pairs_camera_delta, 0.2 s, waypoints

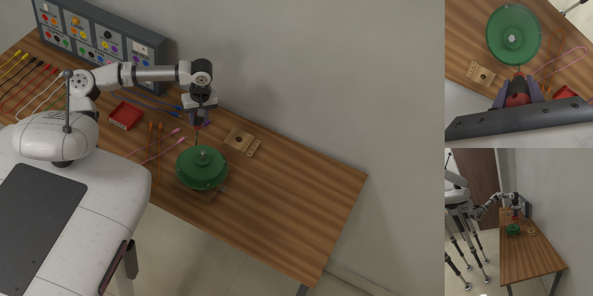R -82 -91 1796, -9 62 78, -95 18 -25, 32. Base. Camera 1569, 8 -62 -78

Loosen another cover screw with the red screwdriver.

position x=+0 y=-3 z=-3 rotation rx=-1.1 ry=+11.7 rz=+13.7 grip=-32
